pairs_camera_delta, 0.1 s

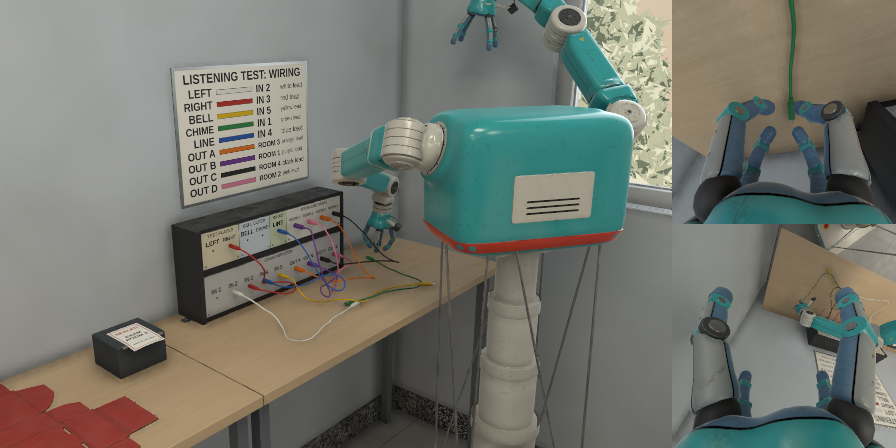R 404 -529 1881, -12 91 39, -91 5 -40, 126, tips 0 -73 123, 72 0 123, 0 72 123, -72 0 123. L 135 71 2091, -8 90 43, -23 40 -89, 32, tips 0 23 123, 23 0 123, 0 -22 123, -23 0 123. Base. Camera 1485, -1 -96 -29

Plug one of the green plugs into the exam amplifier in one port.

R: position x=+0 y=+0 z=+0 middle middle_x=+0 middle_y=+0 middle_z=+0 | L: position x=+0 y=+2 z=+0 rotation rx=+0.2 ry=+0.0 rz=+0.0 grip=-1 thumb thumb_x=+0 thumb_y=+0 thumb_z=+0 index index_x=-1 index_y=+0 index_z=+0 middle middle_x=+0 middle_y=+1 middle_z=+0 ring ring_x=+0 ring_y=+0 ring_z=+0 | base forward=+0 left=+0 turn_left=+0.0
